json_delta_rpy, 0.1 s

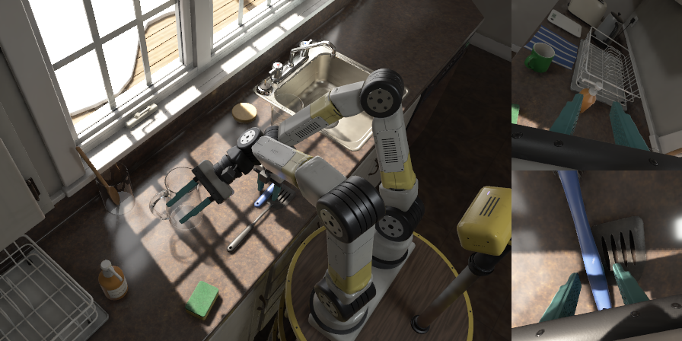R 490 -62 23, 0 0 -100, -100 0 0, 51. L 526 314 303, 29 82 -49, 92 -10 38, 43. Camera 24 726 1294, 34 -51 -79, -78 -62 7

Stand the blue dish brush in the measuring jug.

{"right": {"position": {"x": 0.0, "y": 0.1, "z": -1.0}}}
